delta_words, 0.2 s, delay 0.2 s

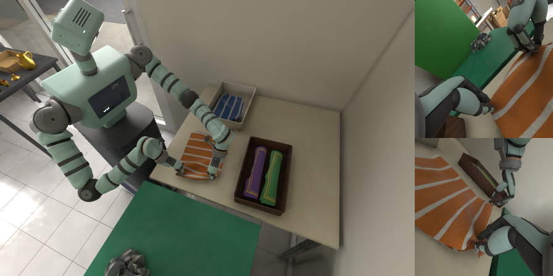R -183 805 427, 4 100 -2, 92 -5 -38, 0, tips 14 32 105, 18 43 106, 4 41 105. L -27 790 393, -1 100 -3, 38 3 92, 0, tips 13 -31 106, 17 -43 106, 5 -43 107. Base. Camera 838, -5 79 61, 100 7 0

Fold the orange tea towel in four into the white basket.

R right 1 up 15 away 4t505538477i497474484m500486491 L right 0t502473489i499515493m499512493 B500500500
